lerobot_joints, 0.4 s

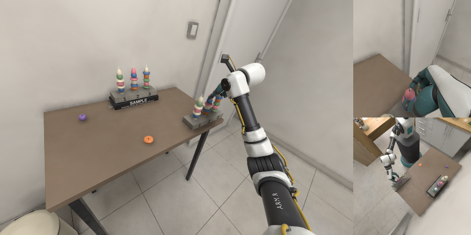R joints 57 57 99 38 -94 70, 589 -540 157, 45 26 -86, 50 -87 0, 18, tips 15 24 124, 16 70 126, 7 44 67, -10 41 59, -22 40 53. Torso joints 138. Base. Head -32 24. Camera 206 -54 431, 64 -49 -60, -51 -85 14
{"j1.pos": 56.5, "j2.pos": 56.9, "j3.pos": 99.2, "j4.pos": 38.2, "j5.pos": -94.2, "j6.pos": 69.9, "grip.pos": 19, "thumb_x.pos": 15.1, "thumb_y.pos": 23.9, "thumb_z.pos": 124.4, "index_x.pos": 15.6, "index_y.pos": 70.1, "index_z.pos": 125.6, "middle_x.pos": 6.5, "middle_y.pos": 44.0, "middle_z.pos": 66.7, "ring_x.pos": -9.9, "ring_y.pos": 41.2, "ring_z.pos": 58.9, "little_x.pos": -21.9, "little_y.pos": 40.4, "little_z.pos": 53.2, "t1.pos": 138.5, "forward.pos": 0.0, "left.pos": 0.0, "turn_left.pos": 0.0, "pan.pos": -32.2, "tilt.pos": 23.7}

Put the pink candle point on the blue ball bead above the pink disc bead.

{"j1.pos": 72.4, "j2.pos": 47.7, "j3.pos": 91.0, "j4.pos": 28.6, "j5.pos": -102.9, "j6.pos": 59.5, "grip.pos": 30, "thumb_x.pos": 15.1, "thumb_y.pos": 16.4, "thumb_z.pos": 124.4, "index_x.pos": 14.6, "index_y.pos": 77.5, "index_z.pos": 125.6, "middle_x.pos": 6.5, "middle_y.pos": 43.2, "middle_z.pos": 73.9, "ring_x.pos": -9.9, "ring_y.pos": 41.0, "ring_z.pos": 64.1, "little_x.pos": -21.7, "little_y.pos": 39.5, "little_z.pos": 56.5, "t1.pos": 138.5, "forward.pos": 0.1, "left.pos": -0.1, "turn_left.pos": 0.0, "pan.pos": -32.3, "tilt.pos": 23.8}
